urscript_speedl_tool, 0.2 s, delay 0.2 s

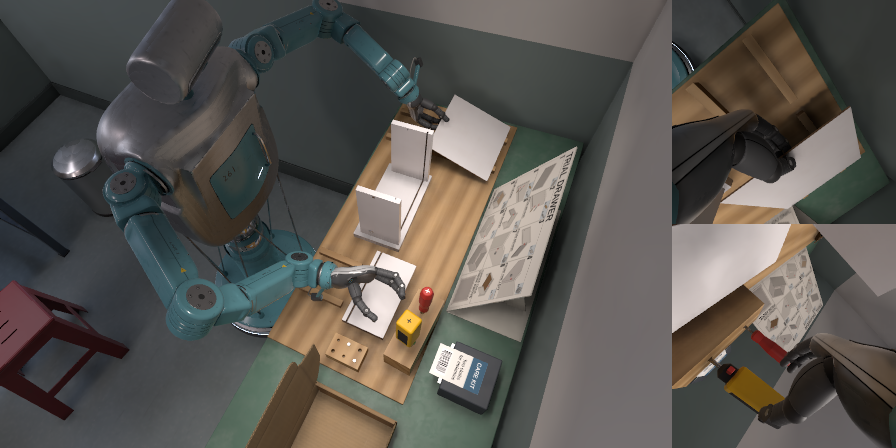R 9 986 379, 61 3 -79, 79 -3 61, 66, tips 15 6 125, 21 87 125, 4 88 125. L 221 1071 1002, 90 30 -33, 27 -95 -13, 1, tips 16 -43 122, 21 -58 124, 4 -58 124. Base. Camera 1172, -9 85 52, 99 11 0

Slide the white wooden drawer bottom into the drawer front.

speedl(in_tool([0.000, 0.000, 0.000, 0.00, 0.00, 0.00]), a=5) # right
rq_move(79) # right
set_thumb([0.000, 0.000, 0.000]) # right
set_index([0.000, 0.000, 0.000]) # right
set_middle([0.000, 0.000, 0.000]) # right
speedl(in_tool([0.007, 0.133, -0.069, 0.97, -0.01, 0.12]), a=5) # left
rq_move(255) # left
set_thumb([0.000, 0.000, 0.000]) # left
set_index([0.000, 0.000, 0.000]) # left
set_middle([0.000, 0.000, 0.000]) # left
set_base([0.000, 0.000, 0.00])
